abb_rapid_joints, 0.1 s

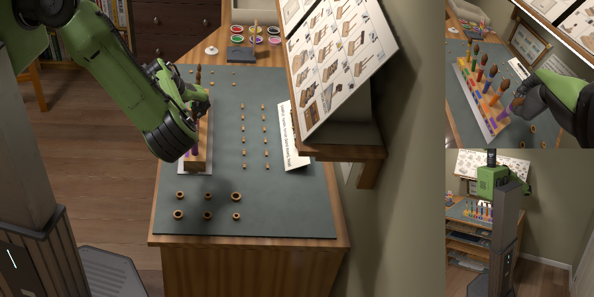R joints -37 51 134 -75 84, 304 -356 1047, 5 1 -100, 73 -69 4, 16, tips 16 32 123, 24 63 125, 5 63 125, -10 43 56. Torso joints 931. Base. Camera -717 -719 1972, 69 18 -70, 29 -96 4
MoveAbsJ [-37.4,51.1,133.7,-75.3,83.9], vmax, fine, tool0;
g_MoveTo 15.6;
Set_thumb [15.8,32.4,123.2];
Set_index [23.9,63.0,125.1];
Set_middle [4.9,63.2,125.2];
Set_ring [-9.8,42.8,56.1];
Set_torso [930.8];
Set_base [0.0,0.0,0.0];

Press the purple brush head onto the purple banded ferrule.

MoveAbsJ [-39.1,54.0,133.1,-72.1,87.1], vmax, fine, tool0;
g_MoveTo 0.6;
Set_thumb [18.5,60.3,111.3];
Set_index [21.9,47.1,119.8];
Set_middle [4.9,47.4,118.3];
Set_ring [-9.8,42.0,55.7];
Set_torso [929.7];
